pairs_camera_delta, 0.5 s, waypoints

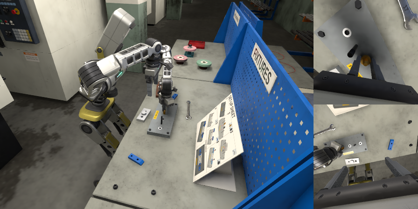R -19 -85 921, -2 81 59, -24 56 -79, 110. L 58 44 1227, -1 81 58, 52 51 -69, 29. Base. Camera 797, 2 -81 -59

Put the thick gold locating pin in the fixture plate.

R: position x=+0 y=+0 z=+0 rotation rx=+0.0 ry=+0.1 rz=-0.1 | L: position x=+0 y=+7 z=+5 rotation rx=+0.0 ry=+0.3 rz=+0.1 grip=+12 | base forward=+0 left=+0 turn_left=+0.0
